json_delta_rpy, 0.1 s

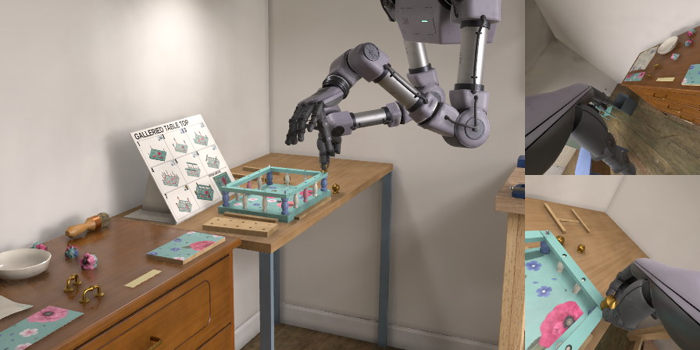R 222 -367 111, 1 0 -100, -36 -93 -1, 19, tips 14 30 124, 22 64 125, 5 63 125, -12 43 56, -28 40 51. L 465 288 315, 12 34 -93, -88 -40 -26, 96, tips 15 12 123, 26 -105 124, 5 -106 125, -16 -106 122, -40 -102 103. Base. Camera 910 1766 604, -21 -95 -23, -98 22 -1

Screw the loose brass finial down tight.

{"right": {"position": {"x": 0.3, "y": -0.2, "z": -0.3}, "rotation": {"roll": -0.1, "pitch": 0.0, "yaw": -4.8}, "grip": 0.04}}
